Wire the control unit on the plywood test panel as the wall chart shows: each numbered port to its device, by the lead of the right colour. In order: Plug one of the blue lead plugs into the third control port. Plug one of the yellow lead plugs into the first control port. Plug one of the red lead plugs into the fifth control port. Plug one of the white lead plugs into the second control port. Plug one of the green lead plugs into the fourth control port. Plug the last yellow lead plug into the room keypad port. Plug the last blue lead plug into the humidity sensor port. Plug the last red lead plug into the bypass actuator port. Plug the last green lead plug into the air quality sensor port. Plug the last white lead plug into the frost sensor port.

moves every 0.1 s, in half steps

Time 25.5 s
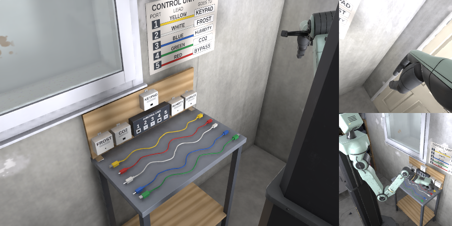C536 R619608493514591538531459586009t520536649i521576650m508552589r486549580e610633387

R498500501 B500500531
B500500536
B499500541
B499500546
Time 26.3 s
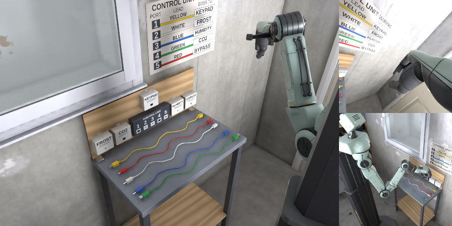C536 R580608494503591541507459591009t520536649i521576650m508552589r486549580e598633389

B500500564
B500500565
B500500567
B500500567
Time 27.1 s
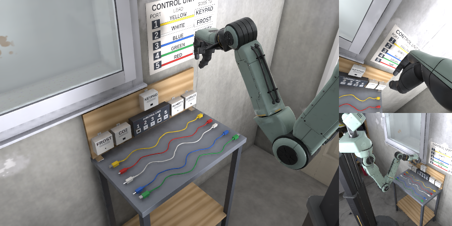C536 R519608472486591538468459586009t520536649i521576650m508552589r486549580e581633385

B500500562
B500500559
B500500555
B500500551
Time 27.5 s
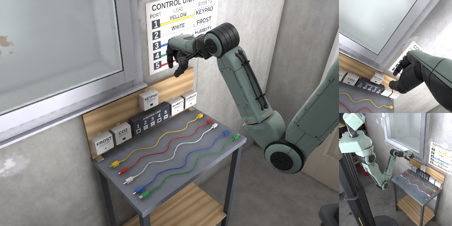C536 R497608455479591535453459578009t520536649i521576650m508552589r486549580e574633381

B500500547
B500500543
B500500537
R501500502 B500500532
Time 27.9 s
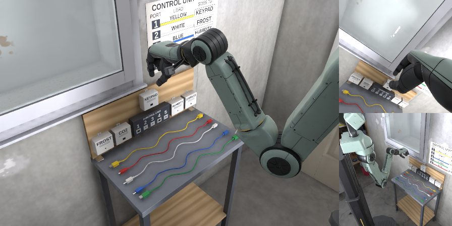C536 R483608441475591532443459571009t520536649i521576650m508552589r486549580e569633378

B500500526
R503500501 B500500520
B500500513
B500500507
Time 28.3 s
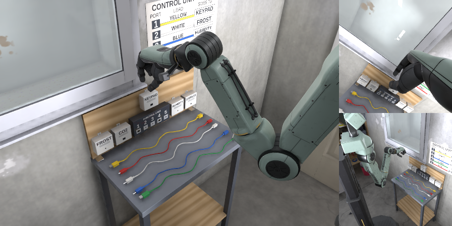C536 R478608433473591530438459567009t520536649i521576650m508552589r486549580e568633376

R501500502
hold
hold
hold
R500504500
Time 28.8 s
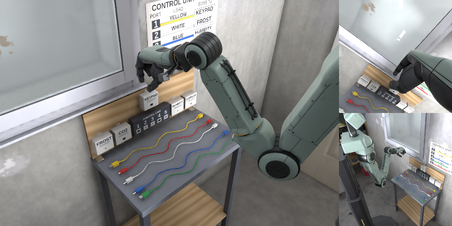C536 R477608433472591530438459567009t520536649i521576650m508552589r486549580e567633376

R500514500e500514500
R500524500e498526501
R500532500e498536501
R500540500e502540499
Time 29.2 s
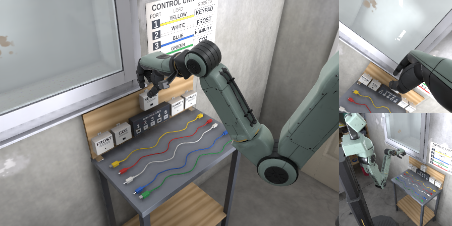C536 R478614433472591530438459567009t520536649i521576650m508552589r486549580e568638376

R500550500e508544497
R500550500e508542497
R502544499e504540499
R499538498e500540500
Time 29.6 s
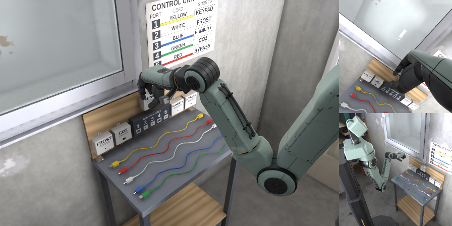C536 R478625433473591530438459567009t520536649i521576650m508552589r486549580e569647375

R499538498e500540500
R500538500e498540501
R501538502e498540501
R500540500e500540500
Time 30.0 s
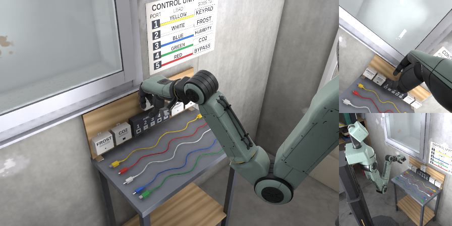C536 R477634433472591530438459567009t520536649i521576650m508552589r486549580e569656375

R500540500e500540500
R500540500e500540500
R500538500e498540501
R500542500e500540500
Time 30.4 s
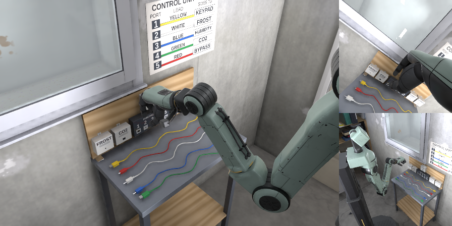C536 R477643433472591530438459567009t520536649i521576650m508552589r486549580e569665375

R500538500e498540501
R500540500e500540500
R500538500e500540500
R502540499e500540500
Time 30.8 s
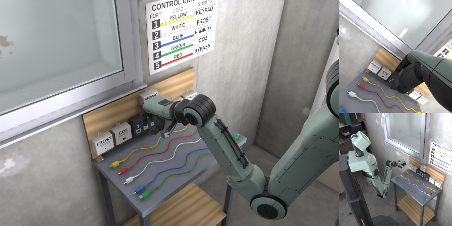C536 R477652433472591530438459567009t520536649i521576650m508552589r486549580e569674375

R500540500e500540500
R500538500e498540501
R500536500e498540501
R500534500e494538502
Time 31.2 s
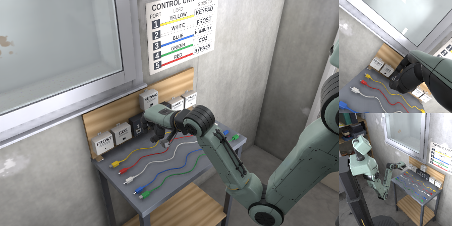C536 R477661433472591530438459567009t520536649i521576650m508552589r486549580e569683375

R500526500e491534503
R500514500e492520503
hold
hold
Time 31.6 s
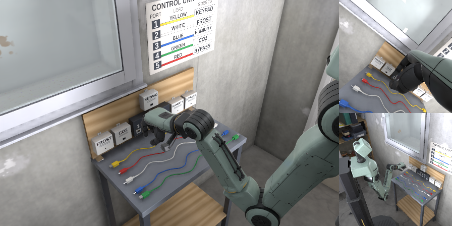C536 R477663433472591530438459567009t520536649i521576650m508552589r486549580e567688376

hold
hold
R500522494491500503500
R500544487481500507500
R499556484470502511500
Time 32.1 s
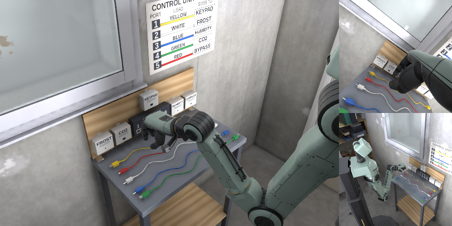C536 R477668431470593524439463570009t520536649i521576650m508552589r486549580e570688375

R498562482460502514500
R497562484454502514500
R497558486452502515500
R499560485455502516500
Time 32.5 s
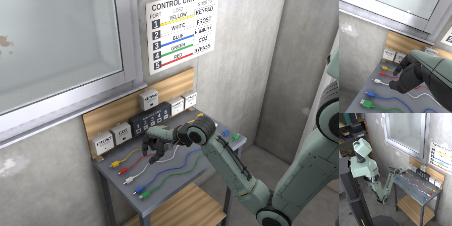C536 R476680427462592497443479579009t520536649i521576650m508552589r486549580e577690374

R499560484457502515500
R499558484462502513500
R499550485472502510500
R500540487481502507500
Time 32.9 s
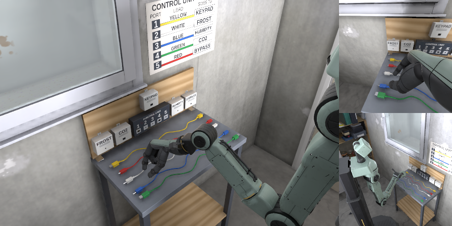C536 R475694422451581469446500584009t520536649i521576650m508552589r486549580e583691371

R499528492489502504500
R498514494
R499504498
hold
